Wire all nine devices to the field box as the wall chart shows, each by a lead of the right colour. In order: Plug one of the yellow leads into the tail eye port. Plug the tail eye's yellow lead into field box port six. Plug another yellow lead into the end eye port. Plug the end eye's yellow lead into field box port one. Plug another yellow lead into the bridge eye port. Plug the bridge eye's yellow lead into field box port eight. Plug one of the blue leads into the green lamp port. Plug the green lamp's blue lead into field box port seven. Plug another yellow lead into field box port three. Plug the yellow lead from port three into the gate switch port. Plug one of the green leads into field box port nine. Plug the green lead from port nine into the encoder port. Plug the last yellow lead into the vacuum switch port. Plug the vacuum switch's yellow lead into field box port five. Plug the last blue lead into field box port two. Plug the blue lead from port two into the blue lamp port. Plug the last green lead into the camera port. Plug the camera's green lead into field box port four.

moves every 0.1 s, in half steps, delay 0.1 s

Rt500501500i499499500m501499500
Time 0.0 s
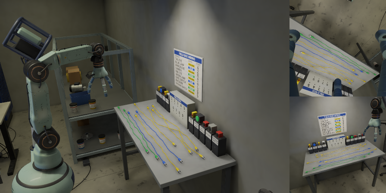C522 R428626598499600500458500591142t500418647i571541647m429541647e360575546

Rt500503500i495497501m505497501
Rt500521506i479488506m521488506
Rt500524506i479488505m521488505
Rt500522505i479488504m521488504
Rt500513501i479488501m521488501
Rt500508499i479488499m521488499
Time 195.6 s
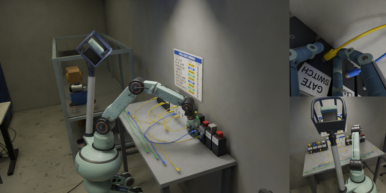C522 R574722610523597508446506584021t500464646i508505647m491505647e481631627

hold
hold
hold
R494480499
R486460500
R467444506500494500500
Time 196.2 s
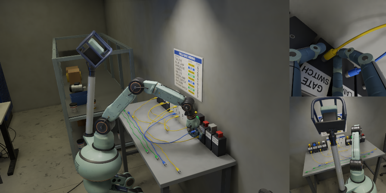C522 R573719610523597508446506584020t500466647i508505647m491505647e479629628

R452436514500486500500
R438432524500480500500
R429434531500478502500
R422442542500476502500
R422458554500474502500
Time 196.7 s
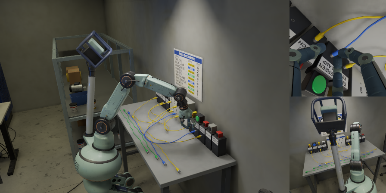C522 R558702616522597511434507575020t500466647i509505647m491505647e461617633

R424478568500474502500
R427496579502476502500
R428504583502478502500
R430508583500478502500
R432510582500476500500
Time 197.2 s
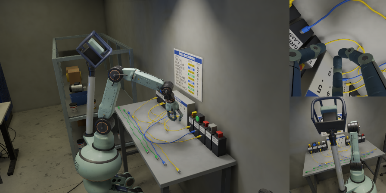C522 R538698636519597515419507558020t500466647i508505647m491505647e443610640

R432510584502476500500
R432508582502478502500
R430508583502478502500
R430510583502476502500
R432510582502478502500
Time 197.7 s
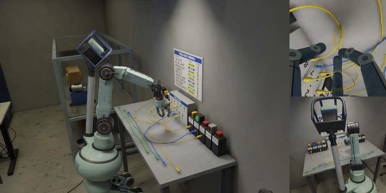C522 R519701658515597519408507539020t500466647i508505647m491505647e428607640

R432508584502478500500
R432508584502476500500
R432508582502476502500
R432508584502478502500
R432510584502478502500
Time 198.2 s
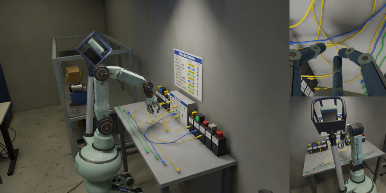C522 R500703681510597521402506519020t500466647i508505647m491505647e421606634

R432510584502478500500
R432510584502478500500
R432508586502478502500
R432508586502478502500
R432508586502478502500
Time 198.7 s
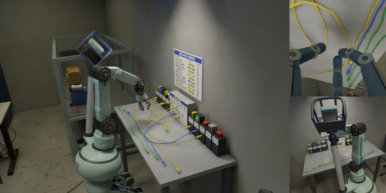C522 R481706703506597523400506498020t500466647i508505647m491505647e426607631

R432510584502476502500
R432510584502476502500
R432510586502478500500
R430510585502478500500
R432510586502478502500
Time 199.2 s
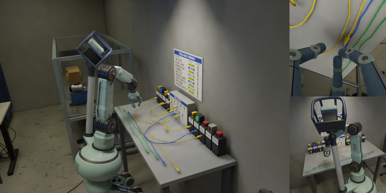C522 R462709725501597523403507477020t500466647i508505647m491505647e434608640

R432514586502478502500
R432522584502476502500
R435530580502476502500
R439540576502478502500
R446546569502480500500
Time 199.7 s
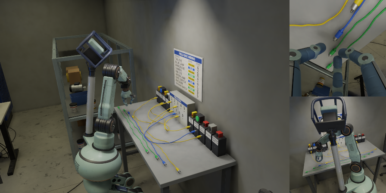C522 R444714747495597523410506457020t500466647i508505647m491505647e437612659

R458540553502484500500
R471530538502488502500
R485518518
R495506505
hold
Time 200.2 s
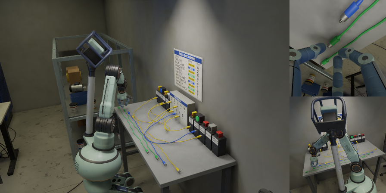C522 R436722757492597522415505447020t500466647i508505647m491505647e437616669

hold
R502518500500498500500
R502538498500496498500
R500548498
R498546498502498500500
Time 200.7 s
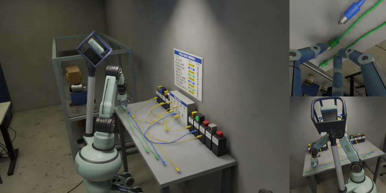C522 R436727757493597523416506446020t500466647i508505647m491505647e437617672

R500540498
R500530500
R500518500
Ri505502503
Ri508505505m501502500
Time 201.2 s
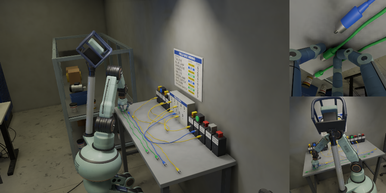C522 R436734757492597524417507445017t500466647i505503644m491504646e438619675

Ri510507506
Rt500505500i499500502m504499500
hold
Rt500505500
Rt500505500i499500502m505498500
Rt500505500m505498500
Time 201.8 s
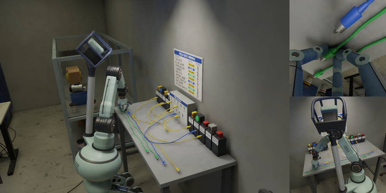C522 R436734757492597524417507445012t500472647i504502645m491504647e438619674

Rt500501500i501501501m502500499
Rt500512495i487493491m517492489
Rt500524488i474486477m530484475
Rt500531482i467481465m537480463
Ri468482466m536482465
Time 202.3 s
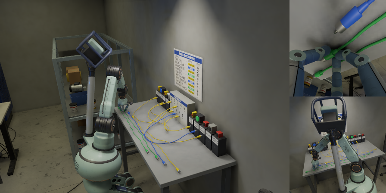C522 R436734757492597524417506445006t500477645i502501644m493501645e438619675

Rt500528484i468482466m537482465
R502506500i468482467
R502488500
R502468500
R505448495t500525486i470483470m535484468
